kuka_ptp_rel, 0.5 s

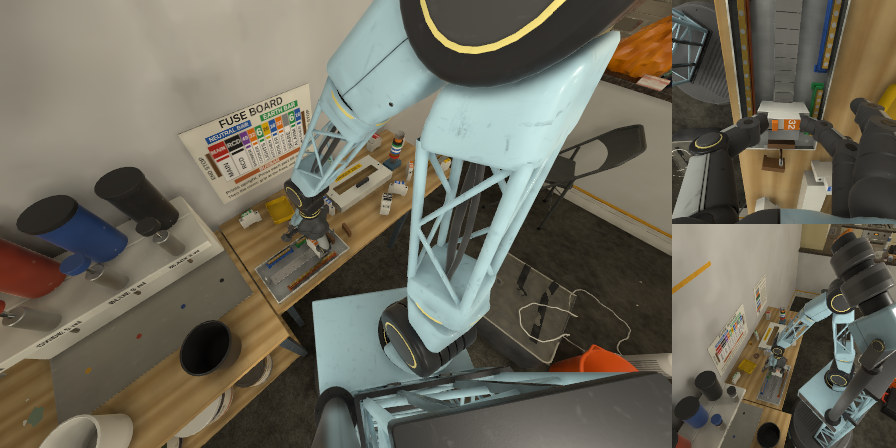R joints -21 11 13 141 -5 26 5, 395 214 78, 3 2 -100, 84 54 3, 37, tips 0 -31 175, 30 95 176, 0 29 178, -30 94 176. Torso joints 468. Camera 10 193 756, 55 -8 -83, -15 -99 0

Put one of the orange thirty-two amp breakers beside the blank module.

PTP_REL {A1 -0.06, A2 0.21, A3 -0.03, A4 -0.19, A5 -0.10, A6 0.36, A7 -0.06}
GRIP(39.1)
SET_thumb({thumb_x 0.0, thumb_y -39.1, thumb_z 16.5})
SET_middle({middle_x 0.0, middle_y 57.3, middle_z 32.5})
